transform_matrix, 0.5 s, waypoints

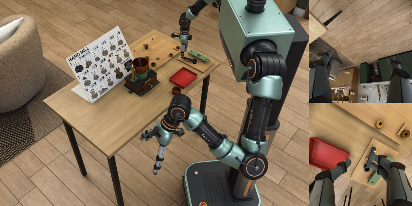R 182 -624 108, 0 0 -100, -29 -96 0, 43, tips 0 -31 146, 12 29 147, -12 30 146. L 470 332 411, 44 8 -89, -18 98 0, 126, tips 0 75 145, 12 -74 147, -12 -74 147. Base. Camera 498 997 1382, -5 -68 -73, -100 10 -2
right matrix: 0.957 -0.291 0.004 0.182 -0.291 -0.957 0.001 -0.624 0.004 -0.002 -1.000 0.108; gripper: 0.043; thumb: 0.000 -0.031 0.146; index: 0.012 0.029 0.147; middle: -0.012 0.030 0.146
left matrix: -0.879 -0.177 0.443 0.470 -0.156 0.984 0.083 0.332 -0.450 0.004 -0.893 0.411; gripper: 0.126; thumb: 0.000 0.075 0.145; index: 0.012 -0.074 0.147; middle: -0.012 -0.074 0.147
base: 0.000 0.000 0.000

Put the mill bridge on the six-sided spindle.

right matrix: 0.682 -0.731 -0.004 0.068 -0.731 -0.682 -0.002 -0.670 -0.001 0.004 -1.000 0.071; gripper: 0.044; index: 0.012 0.030 0.147; middle: -0.012 0.030 0.147
left matrix: -0.879 -0.177 0.443 0.469 -0.156 0.984 0.083 0.332 -0.451 0.003 -0.893 0.411
